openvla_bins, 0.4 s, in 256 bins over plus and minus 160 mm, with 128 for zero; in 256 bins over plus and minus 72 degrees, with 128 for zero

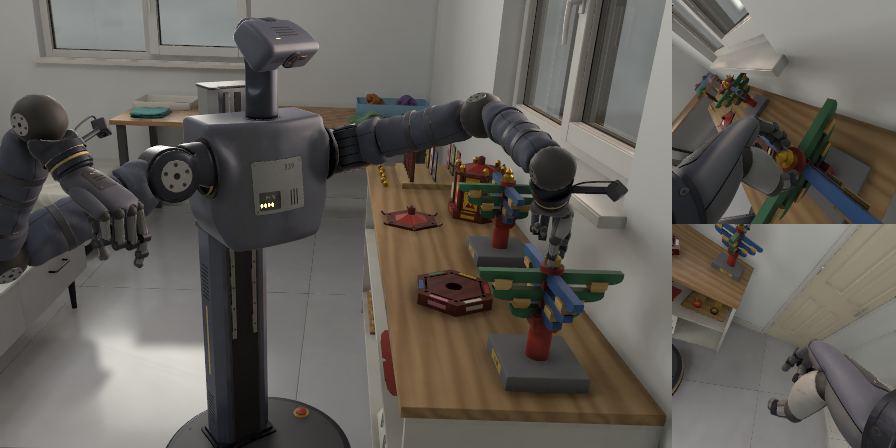R -320 46 887, -3 94 34, 94 14 -31, 29, tips 15 16 125, 15 77 126, 7 43 74, -10 40 66, -22 39 59. L 414 62 1129, -3 94 35, -47 30 -83, 37, tips 15 -21 124, 24 -73 125, 7 -73 125, -10 -40 66, -22 -39 60. Base. Camera 694, 3 -94 -35

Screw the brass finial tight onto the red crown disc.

128 128 128 128 128 128 77 128 128 128 128 128 128 128 128 128 128 128 128 128 128 128 129 128 128 128 127 128 94 128 127 128 128 130 128 128 129 128 128 128 128 128 128 128 128 128 128
